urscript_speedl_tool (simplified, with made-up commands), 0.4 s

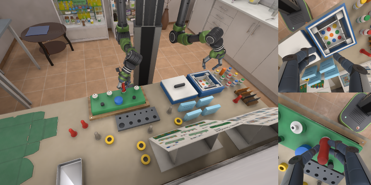R -84 694 602, -12 99 1, 66 7 75, 15, tips 0 -18 146, 12 16 147, -12 13 146. L 531 597 734, 0 100 0, 96 0 -28, 44, tips 0 31 145, 12 -30 147, -12 -30 147. Base. Camera 814, 3 78 63, 100 -4 0

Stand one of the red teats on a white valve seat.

right: speedl(in_tool([-0.001, 0.001, 0.003, 0.00, 0.00, 0.00]), a=5)
right: rq_move(255)
right: set_thumb([0.000, 0.000, 0.000])
right: set_index([0.000, 0.000, 0.000])
right: set_middle([0.000, 0.000, 0.000])
left: speedl(in_tool([0.000, 0.000, 0.000, 0.00, 0.00, 0.00]), a=5)
left: rq_move(165)
left: set_thumb([0.000, 0.000, 0.000])
left: set_index([0.000, 0.000, 0.000])
left: set_middle([0.000, 0.000, 0.000])
set_base([0.000, 0.000, 0.000])
